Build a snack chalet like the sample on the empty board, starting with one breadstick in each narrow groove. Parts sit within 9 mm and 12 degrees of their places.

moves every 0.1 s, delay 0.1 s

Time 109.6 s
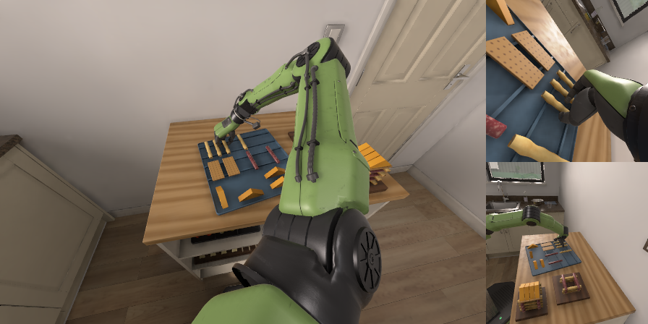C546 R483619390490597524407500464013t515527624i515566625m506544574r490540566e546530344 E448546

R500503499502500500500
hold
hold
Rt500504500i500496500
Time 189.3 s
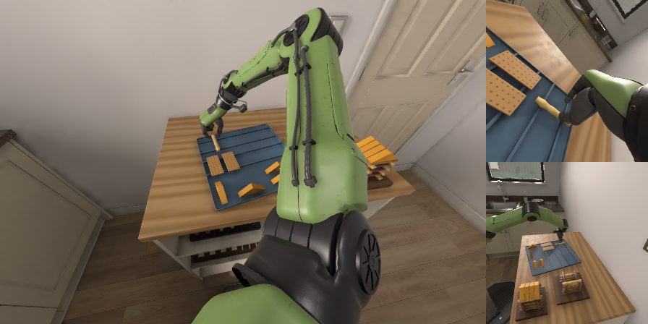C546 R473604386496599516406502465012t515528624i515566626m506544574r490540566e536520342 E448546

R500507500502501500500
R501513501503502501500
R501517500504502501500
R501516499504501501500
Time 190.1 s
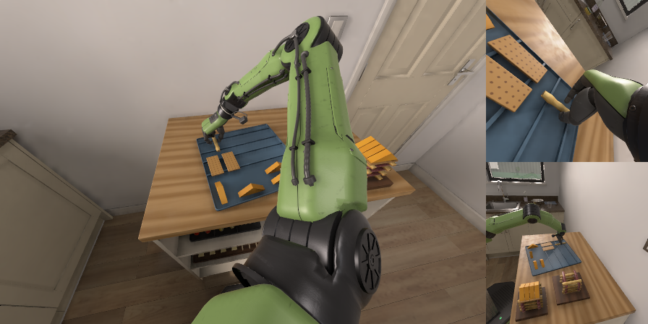C546 R474613386495597524406503467012t515528624i515566626m506544574r490540566e538523343 E448546

R500503500501500500500
hold
hold
hold
Rt500505500i500493500
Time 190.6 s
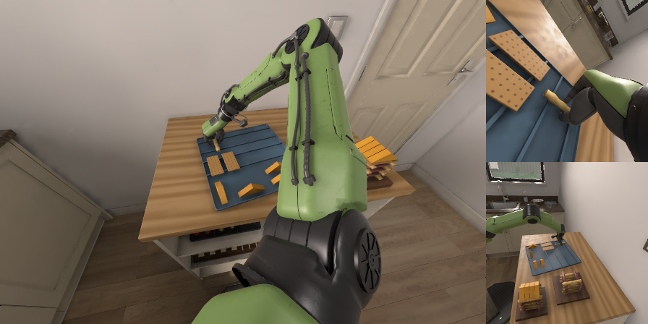C546 R474614386495596526406504467012t515528624i515566626m506544574r490540566e538523343 E448546

hold
Rt500505500i501493499
Rt500505500
Rt500504499i501494499
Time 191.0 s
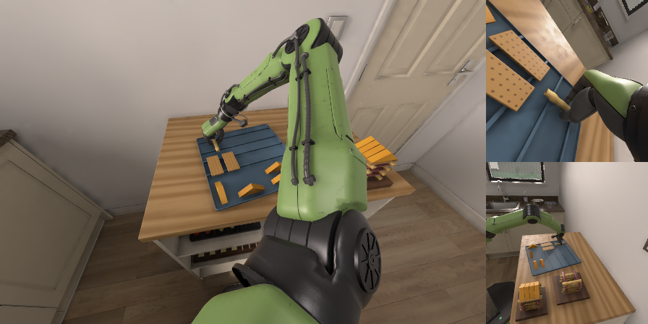C546 R474614386495596526406504467005t515532625i515560626m506544574r490540566e538523343 E448546

Rt501506498i501493498m500500497r500500497
hold
Rt501507498i501492498m500500497r500500497
Rm500500497r500500497
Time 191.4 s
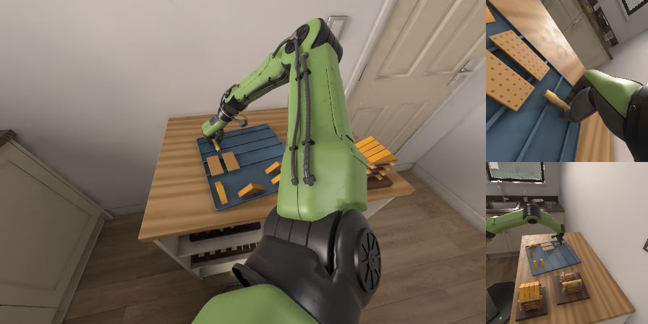C546 R474614386495596526406504467004t515532625i516558626m506544572r490541563e538523343 E448546

hold
Rm500500497r500501498
R500499500
R500495500e500495500
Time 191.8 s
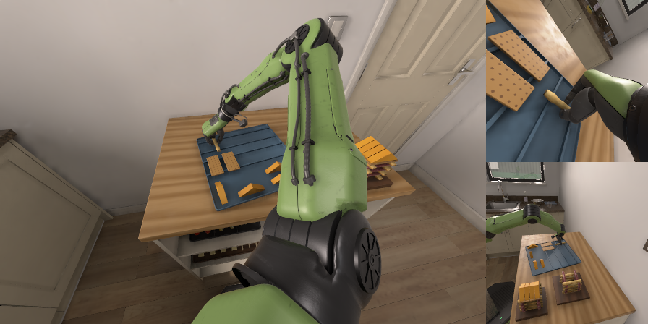C546 R474614386495596526406504467004t515532624i516558626m506544568r490541560e538523343 E448546

R500488500e500488500
R500482499e500481500
R500477499e500478500
R500473499e500476499
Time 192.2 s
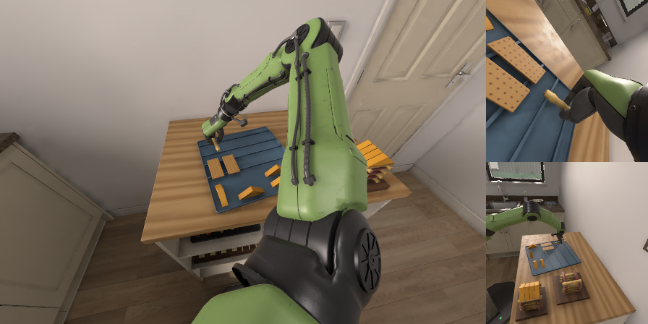C546 R474614386495596526406504467004t515532625i516558626m506544567r490542560e538524343 E448546

R500471500e501475499
R500473500e500476499
R501476499e500477500
R501475499e500477500
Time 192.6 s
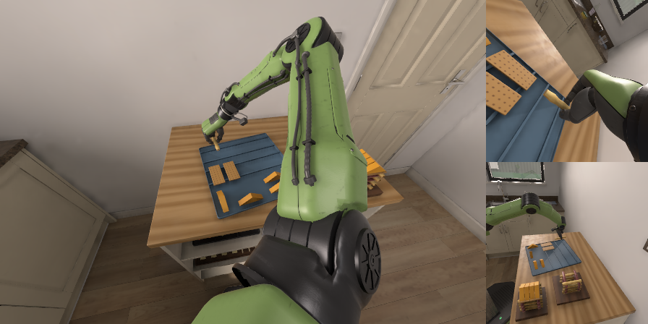C546 R473613386494597525406503467004t515532625i516558626m506544567r490542560e538524343 E448546

R501476499e500477500
R500476499e500477500
R500476499e500477500
R500475499e500477500
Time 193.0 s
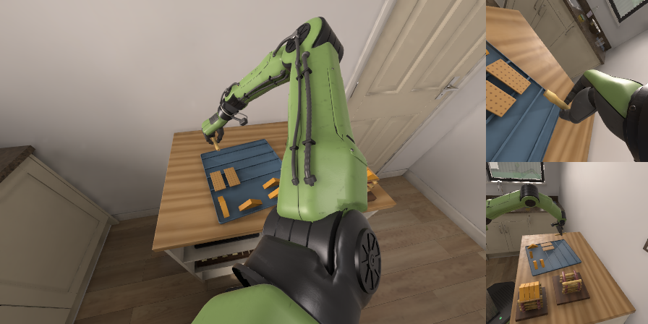C546 R473613386494597525406503467004t515532625i516558626m506544567r490542560e538524343 E448546

R501476500e500477500
R501476499e500477500
R501477499e500477500
R500477499e500477500
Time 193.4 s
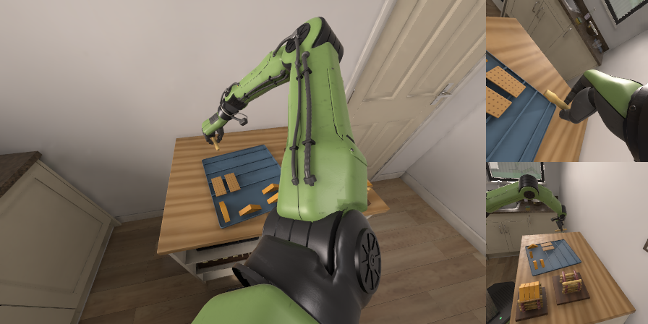C546 R473613386494597525406503467004t515532625i516558626m506544567r490542560e538524343 E448546

R500479499e500478500
R500484499e499481501
R500491500e500488500
R500497500e500495500
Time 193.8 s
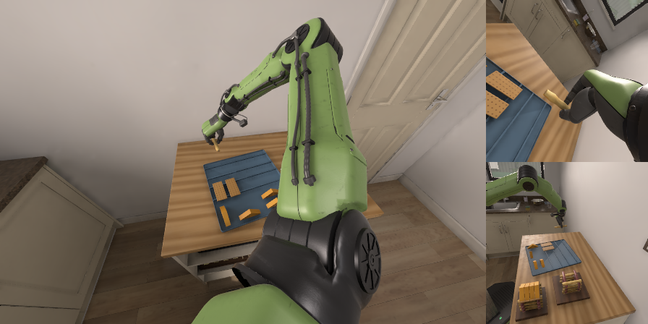C546 R473614386495596526406504467004t515532625i516558626m506544567r490542560e538524343 E448546

hold
hold
R509501501497502503500
R519502503494503506500
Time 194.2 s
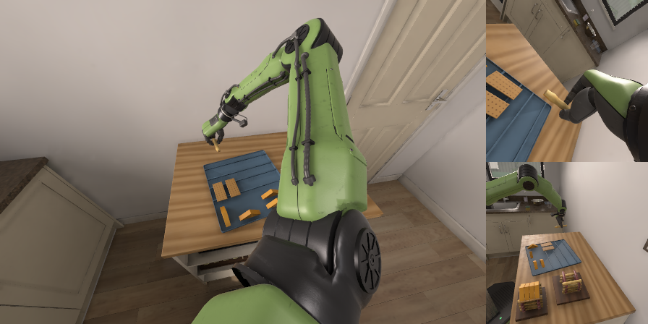C546 R474614386495597526406504467004t515532625i516558626m506544567r490542560e538523343 E448546

R529503505491504509500
R534505505490504511500
R538506505489504512500
R541507505489503512500
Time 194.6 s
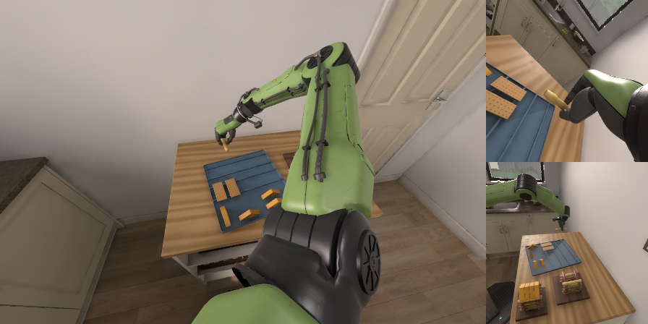C546 R485616387482597513405486473004t515532625i516558626m506544567r490542560e551532343 E448546

R545508506490502510500
R549509505491501508500
R552510505493500505500
R552510505496499502500
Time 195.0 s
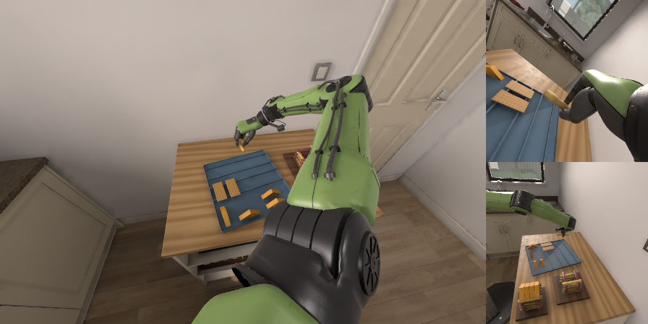C546 R504620389468595500407469479004t515532625i516558626m506544567r490542560e564546340 E448546

R551509505
R550509505500499498500
R550509504501499495500
R549508504502499493500
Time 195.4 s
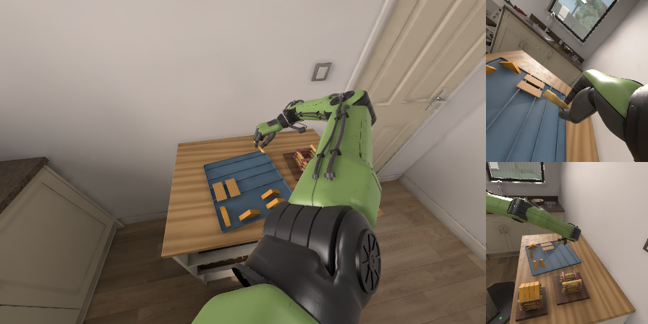C546 R525624391468595498408468478004t515532625i516558626m506544567r490542560e569553338 E448546

R549508505503499492500
R549509504505500492500
R549509504506500492500
R549509504507500491500t502507498i501494498m500500499r500500499
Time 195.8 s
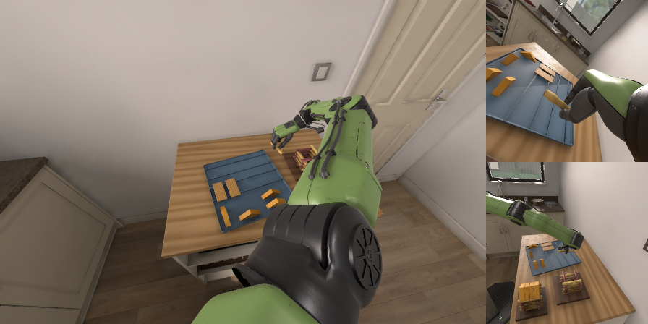C546 R547628393477597503405479476004t515532625i516558626m506544567r490542560e571556338 E448546

R549509504508501490500
R548509503508501491500
R544508503509502493500
R539507503509502494500
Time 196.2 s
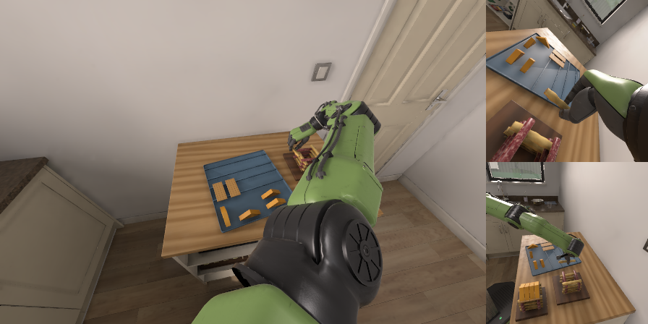C546 R567632395489598514403493476004t516532624i516558626m506544567r490542559e573559336 E448546

R532506502508503496500
R523504501506503497500
R512502501
hold
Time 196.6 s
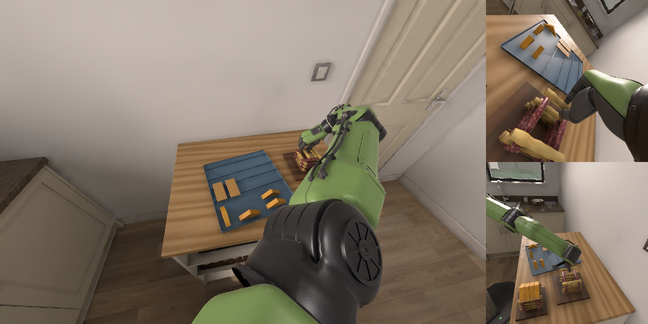C546 R579634396495597524402500479004t516532624i516558626m506544567r490541559e577562333 E448546

R500500500
hold
R499501499
R498505500500501499500
R498510500500502497500
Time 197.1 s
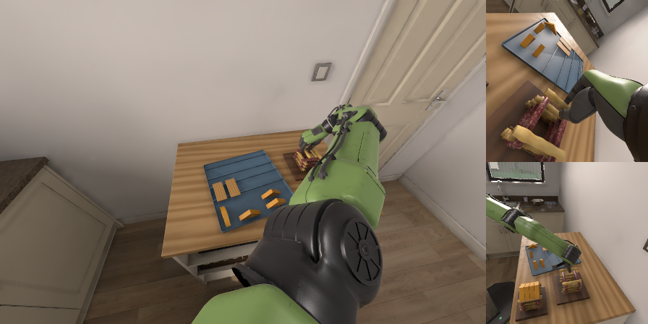C546 R580634397495597524402500479004t516532624i516558626m506544567r490541559e577562333 E448546

R498511500
R499509500501501499500
R500507499
R500505499501500500500
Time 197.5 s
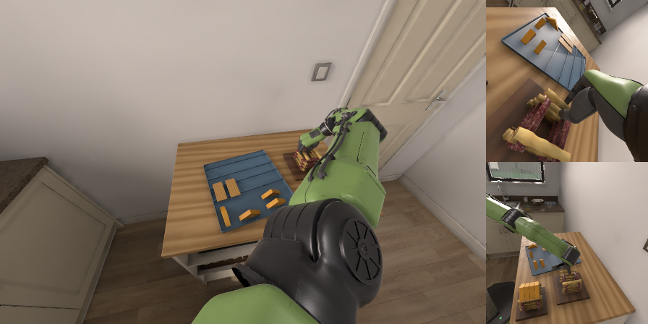C546 R579638397498597525402503481004t516532624i516558626m506544567r490541559e577563333 E448546

R500502500501500500500
hold
R499500500
hold
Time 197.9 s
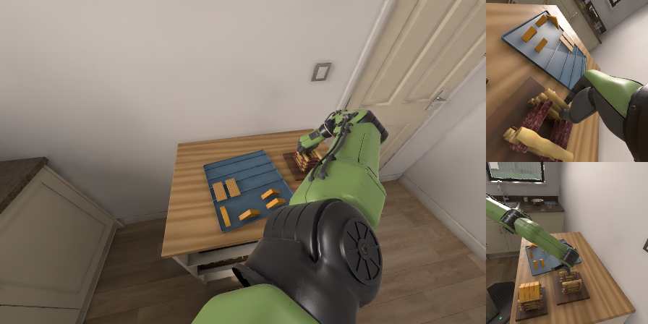C546 R579640397498597526402503482004t516532624i516558626m506544567r490541559e578563332 E448546

Rt500505499i501495499
Rt500502500i500498500
Rt500499500i500501500
Rt500498500i500502500
Rt500497499i499503499
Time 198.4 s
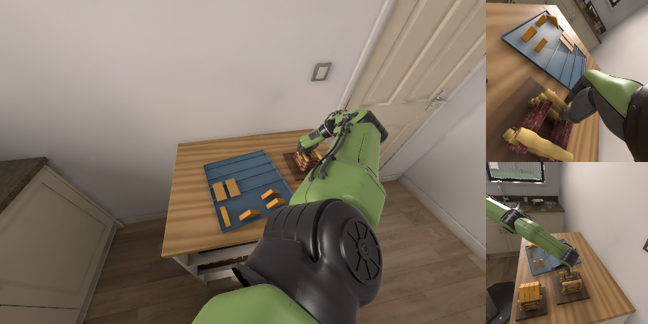C546 R579640397498597526402503482005t516531625i516559626m506544567r490541559e578563333 E448546

Rt500496500i499504500
Ri499506500m500499503r500499503
Rt499499500m500499505r500499505
Ri500502499m500500505r500499505
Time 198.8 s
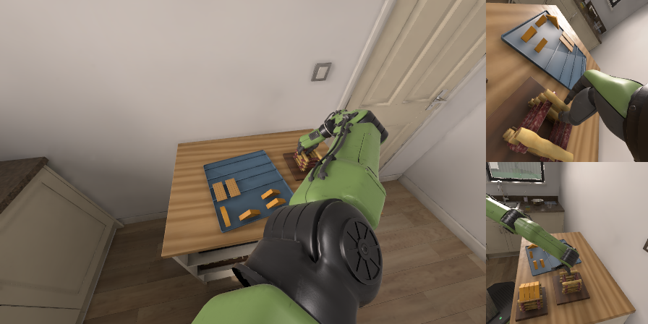C546 R579640397498597526402503482011t516527624i515564626m506544567r490541560e578563333 E448546

Rm500500504r500500504
hold
Rm500500502
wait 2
R501492500499500501500t500491500i500509500
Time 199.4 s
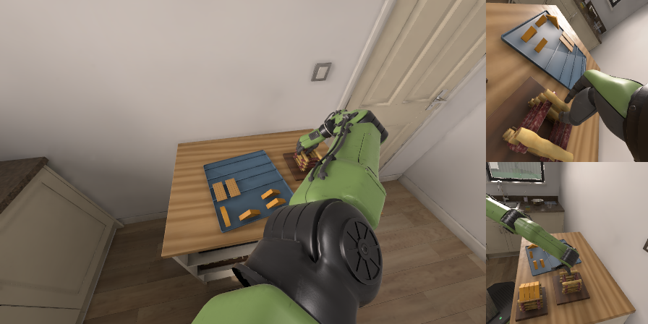C546 R579640397498597526402503482012t515528624i515566625m506543574r490541566e578563333 E448546

R501485500498499501500t500484500i500516500
R500481500498499501500
R500483500498499501500e497497503
R499489500
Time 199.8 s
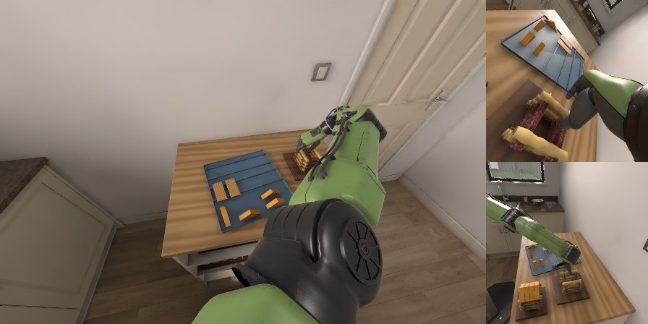C546 R580635397497597524402502481032t515514624i515580625m506543574r490541566e577562333 E448546

R500496500499499501500
hold
hold
hold
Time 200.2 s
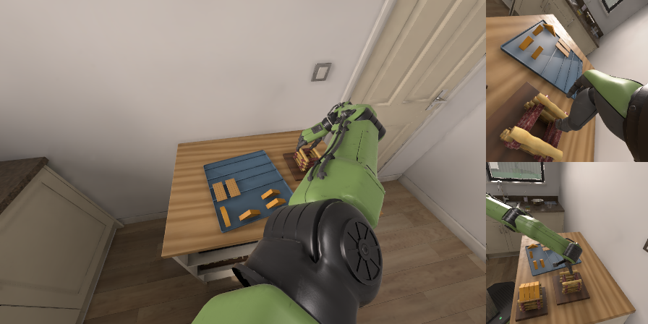C546 R579632397496597523402500480036t515512624i515582625m506543574r490541566e576562334 E448546

B500500506
B500500515
R499500500 B500500528
R498500501 B500500540
R497500501 B500500550
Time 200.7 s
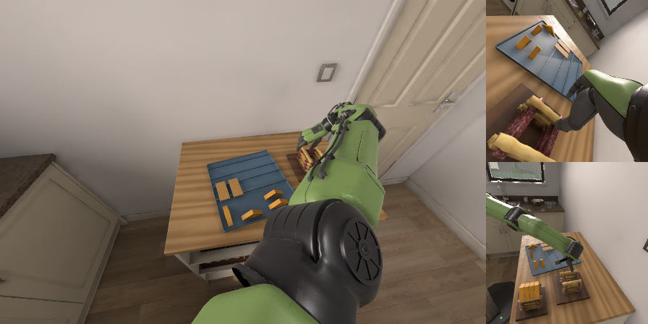C546 R579632397495597523402500480036t515512624i515582625m506543574r490541566e576562334 E448546

B500500559
B500500566
R499499500 B500500573
B500500578
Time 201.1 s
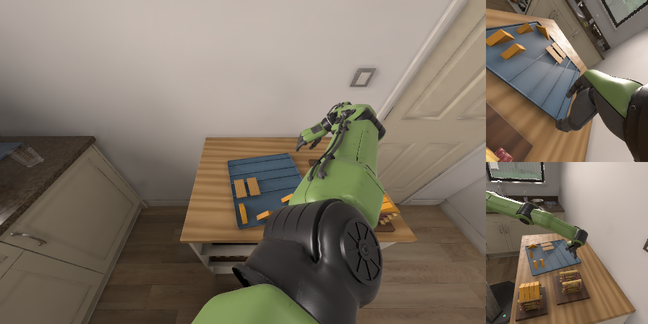C546 R579632397496597523402500480036t515512624i515582625m506543574r490541566e576562334 E448546

B500500581
R499500500 B500500583
B500500583
B500500581
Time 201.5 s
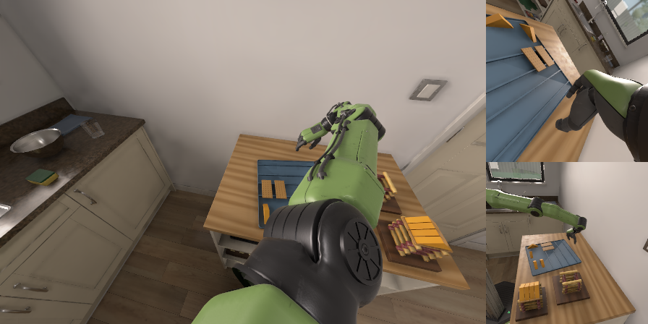C546 R579632397496597522402500480036t515512624i515582625m506543574r490541566e576562334 E448546

B500500577
B500500571
B500500565
B500500556
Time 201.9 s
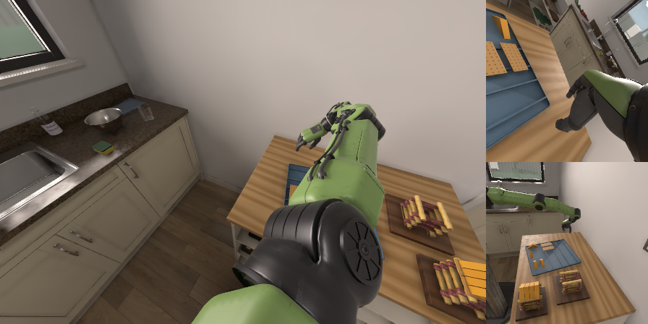C546 R579632397496597522402500480036t515512624i515582625m506543574r490541566e576562334 E448546

R501500499 B500500547
B500500537
R502499499 B500500526
B500500514
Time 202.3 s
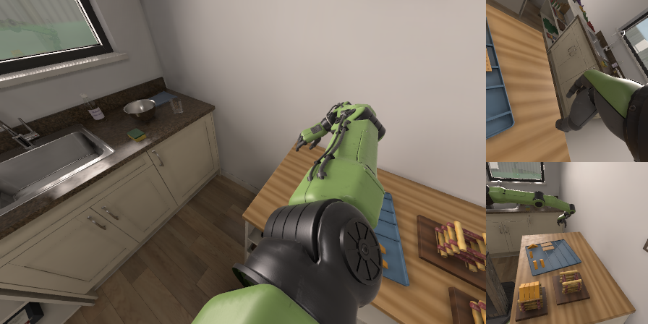C546 R579632397496597522402500480036t515512624i515582625m506543574r490541566e576562334 E448546

R502500499 B504500504
B517500500
B533500499
B546500499
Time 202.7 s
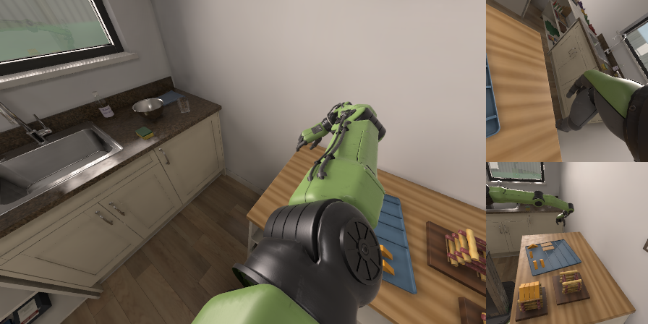C546 R579632397495597523402500480036t515512624i515582625m506543574r490541566e575562335 E448546

B551500499
B548500500
B536500500
B518500500
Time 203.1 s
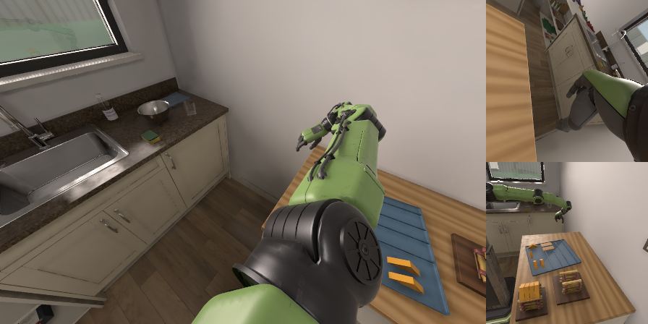C546 R580632396496597522402501480036t515512624i515582625m506543574r490541566e578562333 E448546

B504500496
B498500489
B498500478
R501500500 B500500468
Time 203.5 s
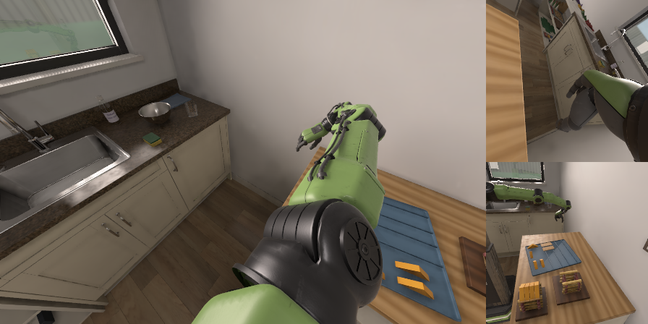C546 R579632397496597523402500480036t515512624i515582625m506543574r490541566e576562334 E448546

B500500459
R501500500 B500500451
R502499499500501500500 B500500443
B500500435
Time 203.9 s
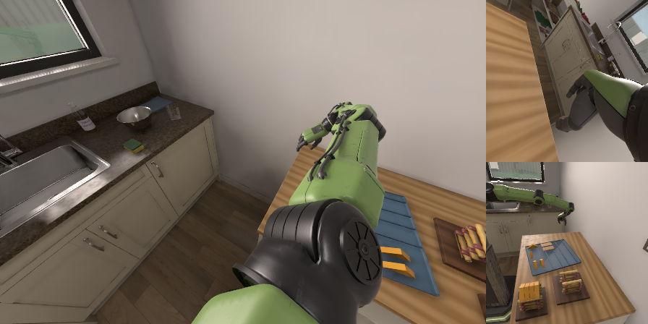C546 R580632396496597522402501480036t515512624i515582625m506543574r490541566e577562333 E448546

B500500429
B500500424
R500500499 B500500420
B500500417
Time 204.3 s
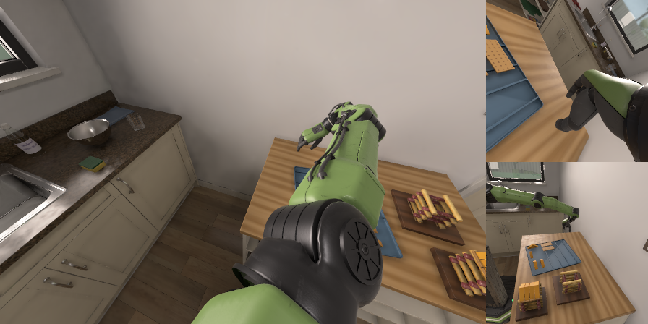C546 R580632396496597522402500481036t515512624i515582625m506543574r490541566e576562333 E448546

B500500416
B500500415
B500500415
B500500416
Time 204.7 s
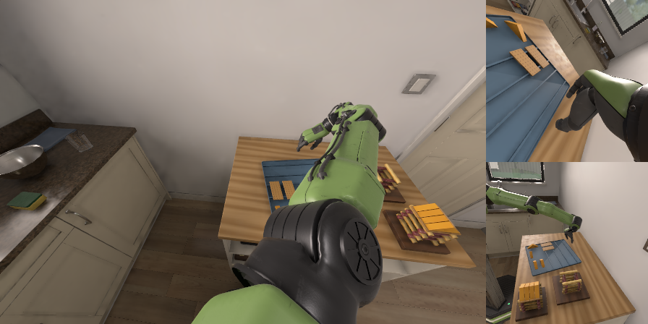C546 R580632396496597522402500480036t515512624i515582625m506543574r490541566e576562333 E448546

B500500420
B500500424
B500500429
B500500435
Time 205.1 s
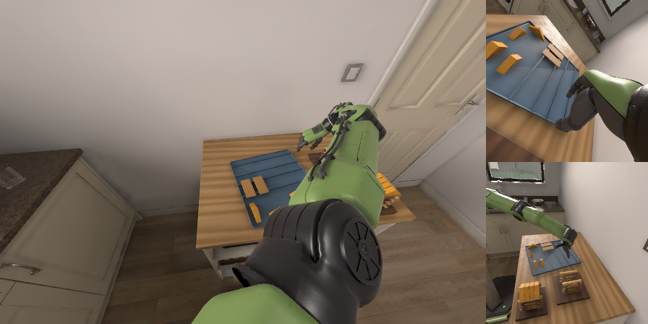C546 R580632396496597522402500480036t515512624i515582625m506543574r490541566e576562333 E448546

R499499500 B500500442
B500500450
B500500459
R498500500 B500500468
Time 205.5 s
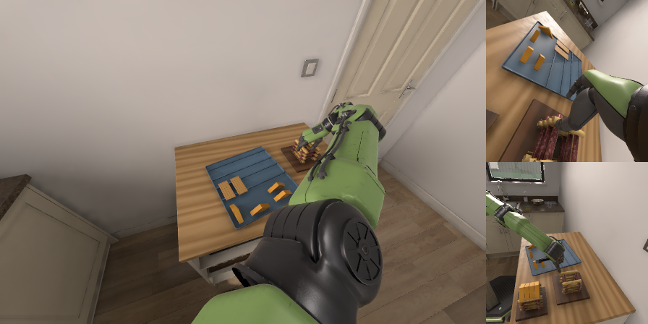C546 R580632396496597522402500481036t515512624i515582625m506543574r490541566e576562334 E448546

B500500478
B500500487
R498499501500499500500
hold
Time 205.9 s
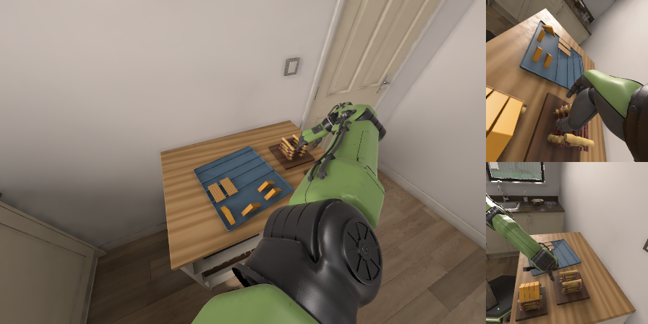C546 R580632396496597522402500480036t515512624i515582625m506543574r490541566e576562334 E448546

hold
hold
hold
R487497496495498502500
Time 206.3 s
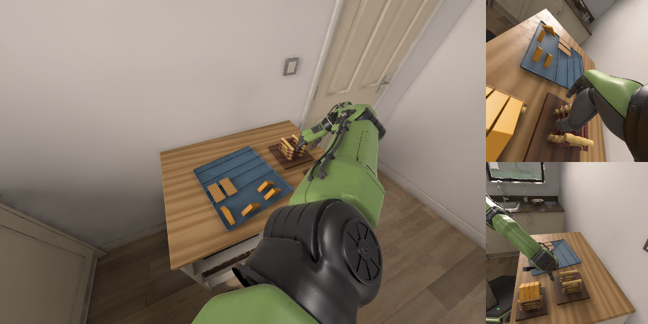C546 R579632397496597523402500480036t515512624i515582625m506543574r490541566e576562334 E448546

R473495491490496503500
R461493488486496505500
R456493485485496507500
R452492483485496509500
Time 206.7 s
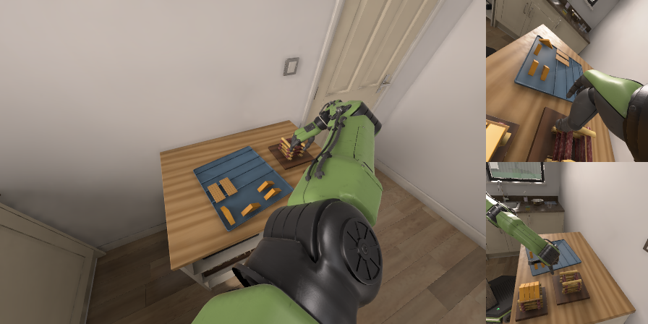C546 R568630392490599508403492476036t515512624i515582625m506543574r490541566e574560336 E448546

R451491482485496509500
R450491481486496508500
R449492481487495507500
R448492481489495506500
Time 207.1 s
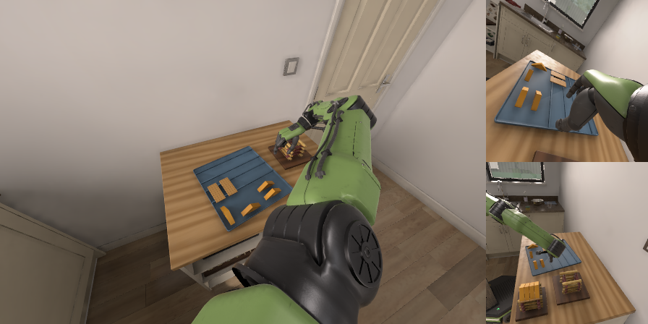C546 R547627384479597486407475473036t515512624i515582625m506543574r490541566e570556338 E448546

R449492481490495504500
R449491481492494501500
R448491481494493499500
R446491481496493496500
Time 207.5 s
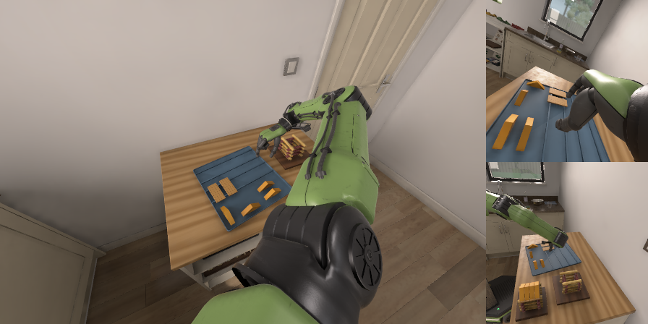C546 R525623376477593471410468469036t515512624i515582625m506543574r490541566e566552340 E448546

R446491480498492493500
R446491480501490491500
R448491480503490489500
R451492481505490488500
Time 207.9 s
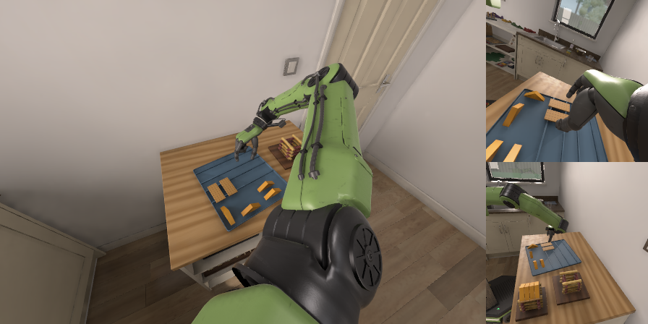C546 R504620368492594468412478458036t515512624i515582625m506543574r490541566e555541344 E448546

R457493483506491489500
R466494486506492491500
R475496489505494494500
R486498494503497497500
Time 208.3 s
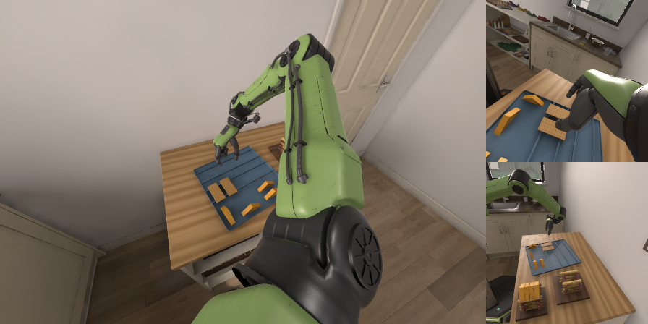C546 R488617361510597476416496446036t515512624i515582625m506543574r490541566e538529345 E448546

hold
hold
hold
R500500500500500500500
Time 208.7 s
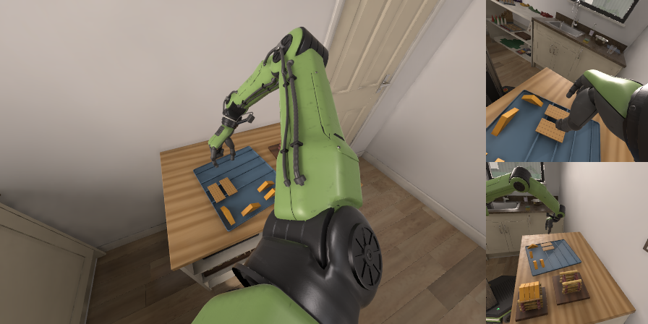C546 R486617360512597478417498445036t515512624i515582625m506543574r490541566e533526345 E448546

R500503500e500504500
R500509500e500510500
R500517500e501517500
R500523500e500522500
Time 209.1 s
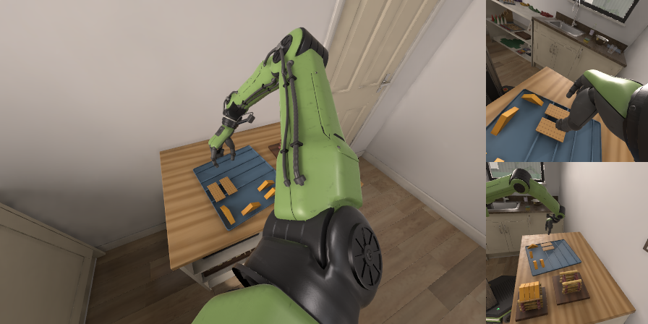C546 R486617361512597478417498445036t515512624i515582625m506543574r490541566e533526345 E448546

R500528500e500525500
R499529500e500525501
R499525500e500524500
R499523500e500523500
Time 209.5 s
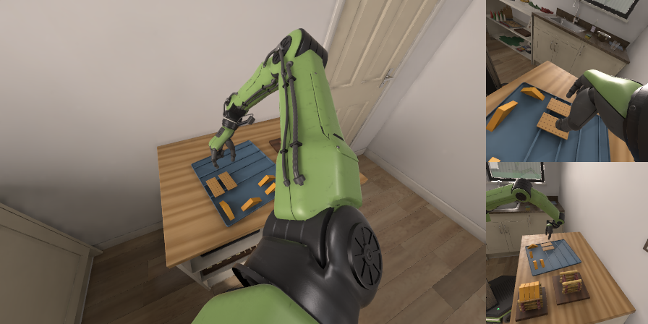C546 R486619360513597479417499445036t515512624i515582625m506543574r490541566e533526345 E448546

R499523501e500523500
R499524501e500523500
R499523501e500523500
R499523500e501523500
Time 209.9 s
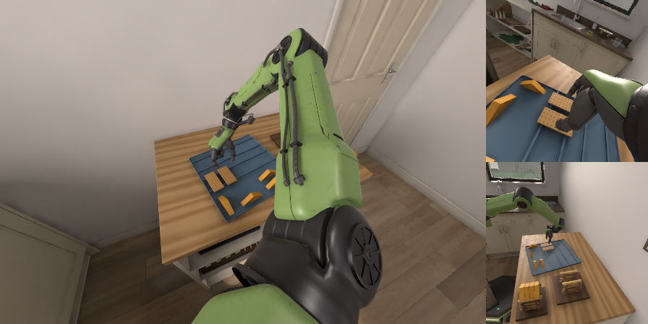C546 R486618361513597479417499445036t515512624i515582625m506543574r490541566e533526345 E448546

R499523500e501523500
R499522500e501523500
R499517500e501520499
R500509500e501512499
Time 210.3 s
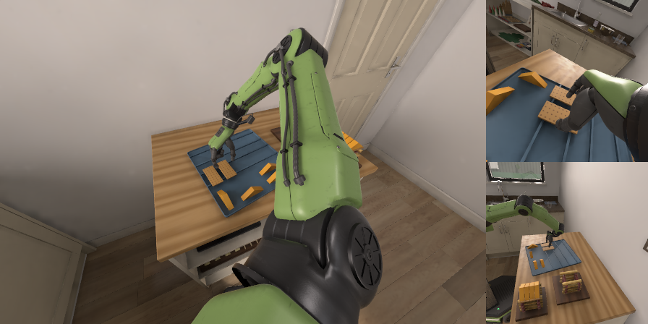C546 R486618360512597479417498445036t515512624i515582625m506543574r490541566e533526345 E448546

R500502500
hold
hold
hold
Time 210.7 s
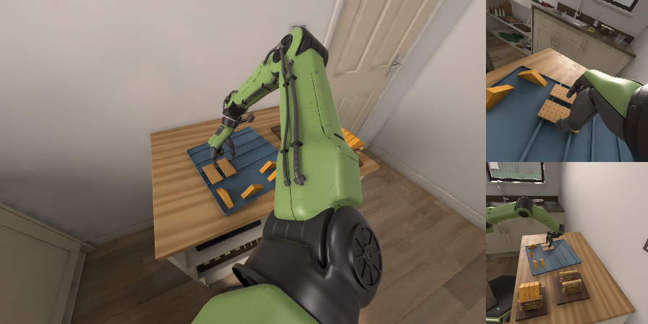C546 R486617361512597478417498445036t515512624i515582625m506543574r490541566e533526345 E448546

hold
R500506499501500501500
R500512499503500502500
R500515499504500502500
R500513500504500502500
